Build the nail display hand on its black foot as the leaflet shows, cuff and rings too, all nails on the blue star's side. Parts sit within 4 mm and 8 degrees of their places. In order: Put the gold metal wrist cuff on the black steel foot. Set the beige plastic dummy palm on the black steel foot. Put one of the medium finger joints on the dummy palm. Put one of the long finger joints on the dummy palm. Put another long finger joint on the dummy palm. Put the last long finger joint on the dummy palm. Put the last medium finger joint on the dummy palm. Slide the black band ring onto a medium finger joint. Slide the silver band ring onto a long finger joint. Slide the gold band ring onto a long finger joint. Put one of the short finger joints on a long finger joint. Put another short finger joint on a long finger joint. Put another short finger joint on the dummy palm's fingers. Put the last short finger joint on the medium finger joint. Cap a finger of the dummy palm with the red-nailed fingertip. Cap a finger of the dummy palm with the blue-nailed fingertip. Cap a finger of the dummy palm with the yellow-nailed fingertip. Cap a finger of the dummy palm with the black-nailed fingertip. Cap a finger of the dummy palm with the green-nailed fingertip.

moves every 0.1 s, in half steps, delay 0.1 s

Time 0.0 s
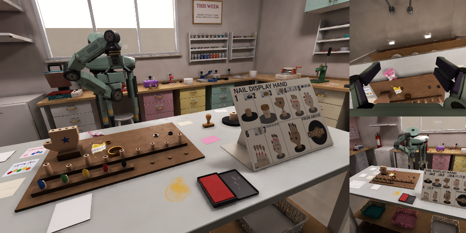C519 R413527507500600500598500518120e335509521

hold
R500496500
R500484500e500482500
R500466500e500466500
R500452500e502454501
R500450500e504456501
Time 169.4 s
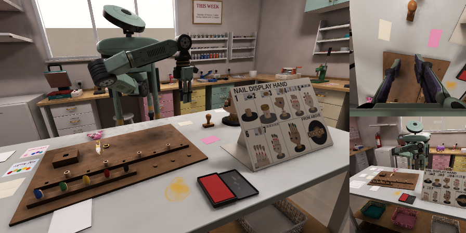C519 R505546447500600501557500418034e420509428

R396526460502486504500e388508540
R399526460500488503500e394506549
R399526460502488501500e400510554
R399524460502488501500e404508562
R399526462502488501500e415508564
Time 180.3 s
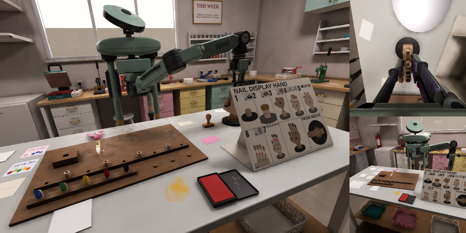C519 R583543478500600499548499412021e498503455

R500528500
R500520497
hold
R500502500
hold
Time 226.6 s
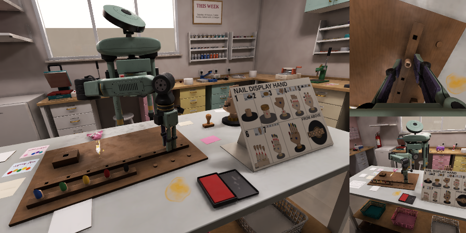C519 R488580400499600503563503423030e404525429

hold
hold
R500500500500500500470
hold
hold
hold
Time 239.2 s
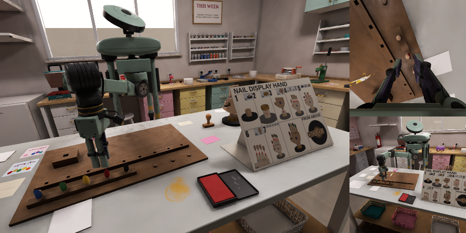C519 R440568360499600503501503400030e394520435

R500544500
R502534501
R500524500
R500512500
hold
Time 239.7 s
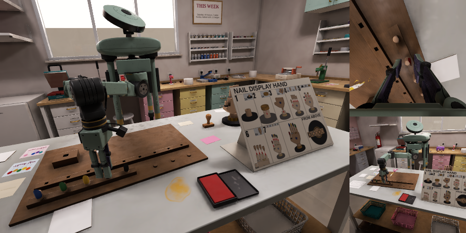C519 R440577360499600503501503400030e393524434

hold
hold
R500500500500500500470
hold
hold
hold
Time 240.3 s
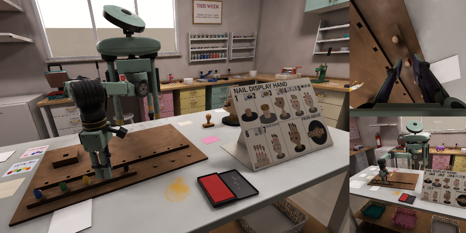C519 R440578360499600503501503400024e393525434

hold
hold
hold
hold
hold
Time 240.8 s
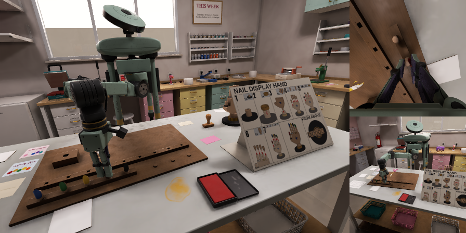C519 R440578360499600503501503400015e393525434

hold
R501484498
R502464501
R512446514
R527438531
R546440553
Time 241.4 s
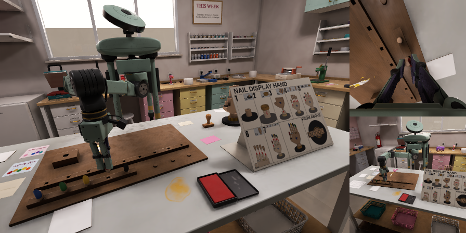C519 R442569362499600503501503400015e393521435

R561452573
R568464583
R567474585501498498500
R569476586
R570476587
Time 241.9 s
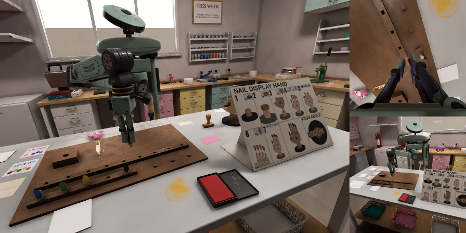C519 R459559382498600502502502400015e392513438

R572476588503498500500
R573476587
R574476582501498498500
R577476582
R578476580501498498500
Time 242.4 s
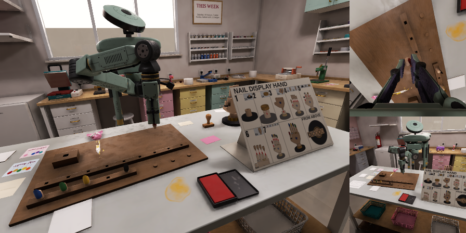C519 R478552405499600502504502400015e396507439

R579476579
R583476576500498500500e557488479
R583476574e567502472
R584476572500498497500
R584478568
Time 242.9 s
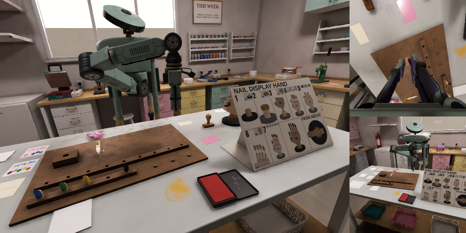C519 R500545426498600501505501400015e410502434

R587476567e590498481
R590476564500498500500e597506481
R592478561
R592476561498498499500
R593476559e600492508
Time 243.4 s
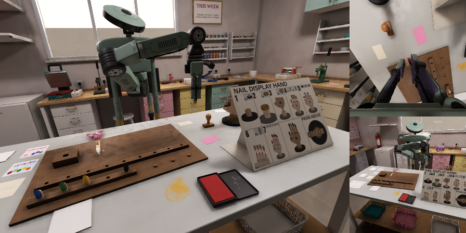C519 R524539443499600501506501400015e435499431

R594476557500498497500e607508508
R597478557e608502518
R595478556498498499500
R593478556498498499500
R592482553
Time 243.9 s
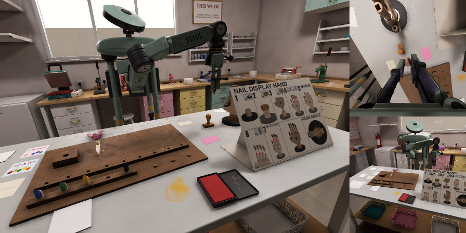C519 R549533459499600500508500400015e463497436

R584494548
R568508539
R540520523500498497500
R517528510
R504524501
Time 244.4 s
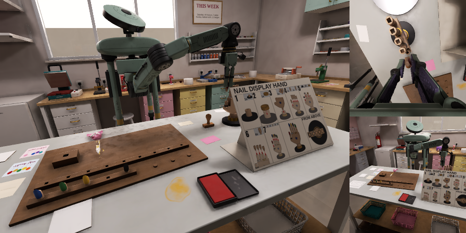C519 R566534469499600500509500400015e483497446

R501516498
hold
R498504499
hold
hold
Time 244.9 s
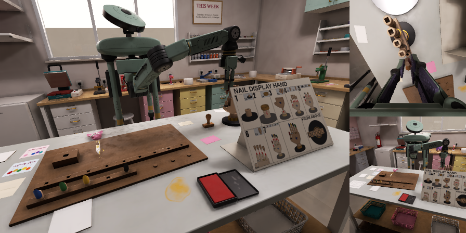C519 R567537469500600500509500400015e483498445

hold
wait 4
R500518500
R500534500
R500542500
R502534501
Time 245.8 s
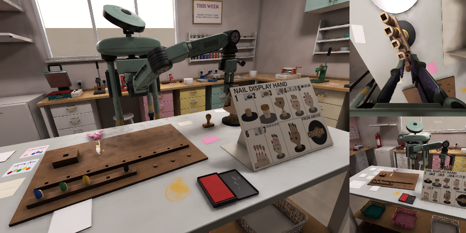C519 R567542469500600500509500400015e483500444

R499528502
R500520500
R500510500
hold
hold
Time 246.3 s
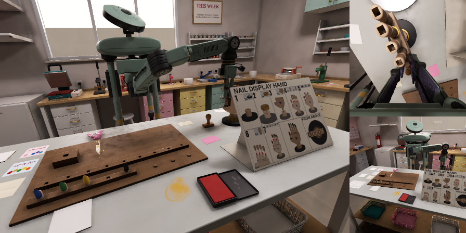C519 R567547469500600500509500400015e482503442

hold
R500506500
R500512500
R500512500
hold
hold
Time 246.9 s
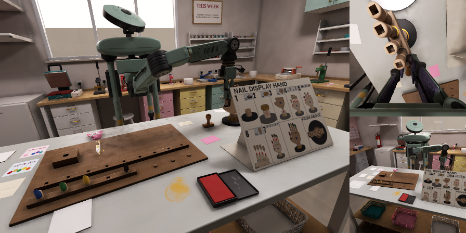C519 R567549469500600500509500400015e482503442

R500502500500500500515
hold
hold
hold
hold
hold
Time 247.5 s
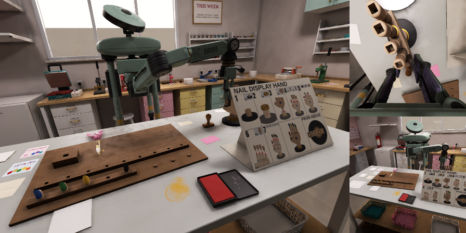C519 R566549469500600500509500400030e482503442

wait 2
R500492500
R500482500
R500470500
R497460498
R485452490
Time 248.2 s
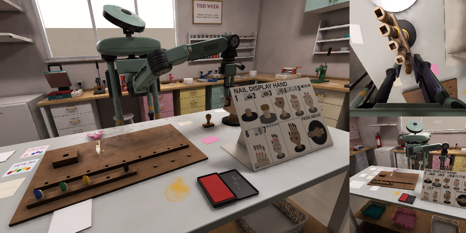C519 R566544469500600500509500400030e482502442

R469452475500498500500
R442466454500494500500
R421484439500492500500
R411500432500494500500
R411510432502494501500
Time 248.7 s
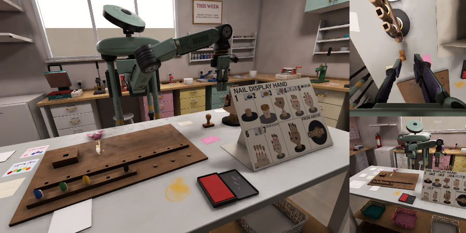C519 R552536458501600500513500401030e470498438

R411514432502492501500
R410514430500492503500
R408514429500492503500
R410514430500490503500
R410514430502490501500
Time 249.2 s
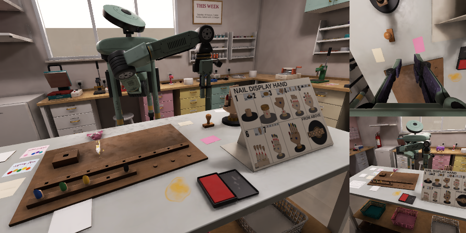C519 R528539440500600500520500402030e445502429

R410514430502490501500
R411514432500490503500
R411514432500490503500e416506511
R410514430499490502500e416502518
R407512431500490500500
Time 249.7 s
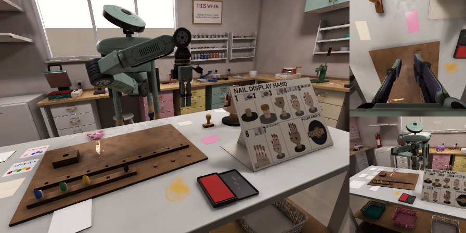C519 R504543421500600501529501404030e421508428

R410514430502490501500e429508520
R411514432502490501500e434494527
R413512433499490502500e441502524
R411512432499490502500e446512520
R411514432500490500500e454494526
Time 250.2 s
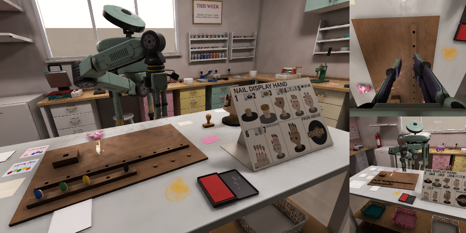C519 R479546403500600502539502408030e401510434

R411514432500490500500e459492527
R408512432499490502500e466508517
R411514432499490502500
R410514430500490500500
R410514430500490500500e486500510
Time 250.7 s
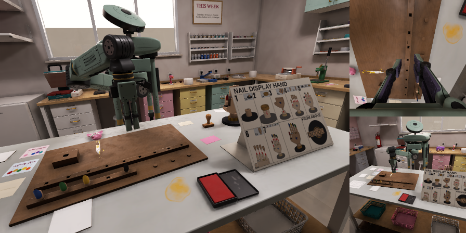C519 R455550384499600502547502412030e390512439

R411514432499492502500e492486511
R413512433499492502500
R410512430499490502500
R411514432499490502500
R410514430499492502500
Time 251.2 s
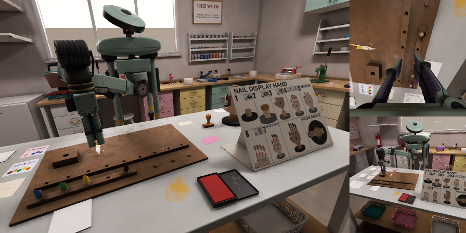C519 R431554366499600503555503416030e388513441

R412514430499492502500
R414516428499492502500
R414516431499494502500
R430522443499496502500
R443530452499496502500
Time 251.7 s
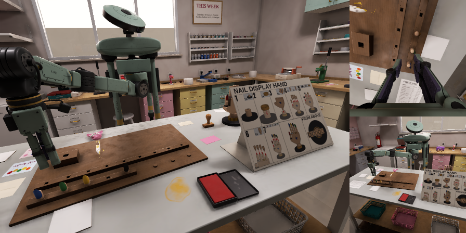C519 R407558348500600504560504420030e397517434

R461534465499496502500
R478534479
R493528490498498503500
R499520494
R502510497
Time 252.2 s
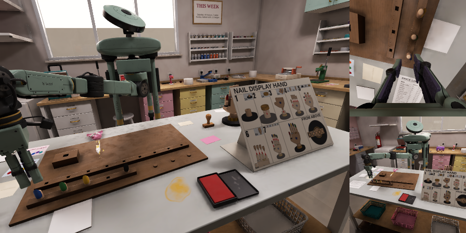C519 R399566342499600504562504422030e409522427

R503506500
hold
hold
hold
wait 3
R501514498
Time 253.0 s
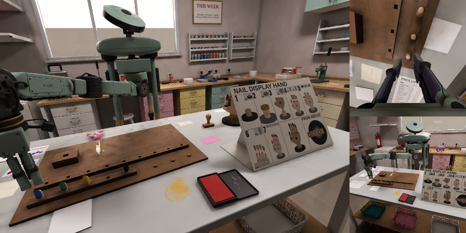C519 R399567342498600504562504422030e407523428

R501528498
R501544498
R500550500
R500542500
R500526500
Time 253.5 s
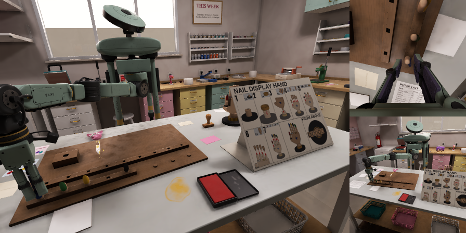C519 R399577341498600504562504422030e404527429

hold
R500502500
hold
hold
R500500500498500499470
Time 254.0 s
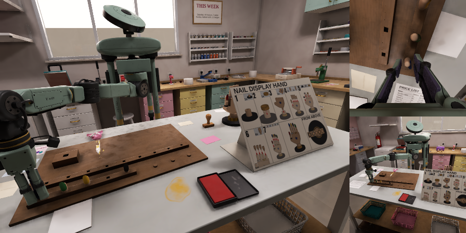C519 R399579341498600504562504422030e402528429

hold
R500500500500500500500
hold
hold
hold
